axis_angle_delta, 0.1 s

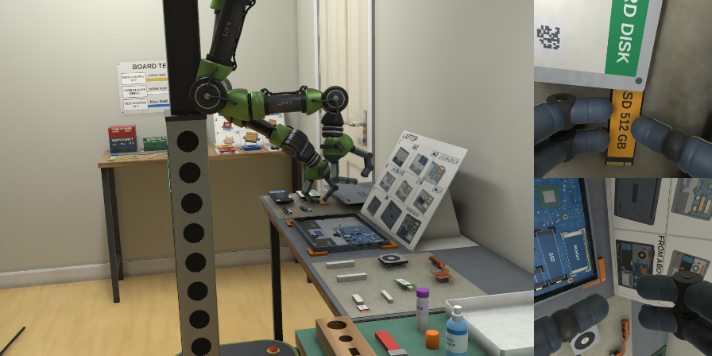R 346 -298 971, 55 -16 -82, 83 5 55, 18, tips 0 -18 129, 12 17 131, -12 17 131. L 342 126 806, 9 1 -100, 100 3 9, 12, tips 0 14 129, 12 -15 131, -12 -15 130. Base. Camera -182 -1850 1327, 16 97 -20, 98 -17 -4

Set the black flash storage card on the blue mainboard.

right position: 0.0 0.0 0.0; gripper: 1.8; thumb: 0.0 0.0 0.0; index: 0.0 0.1 -0.1; middle: 0.0 0.0 0.0
left position: -0.8 -0.7 2.6; rotation: -0.41 0.44 -0.80 1.2; gripper: 0.0; thumb: 0.0 -0.5 -0.3; index: 0.0 0.4 -0.2; middle: 0.0 0.3 -0.1
base: 0.0 0.0 0.0
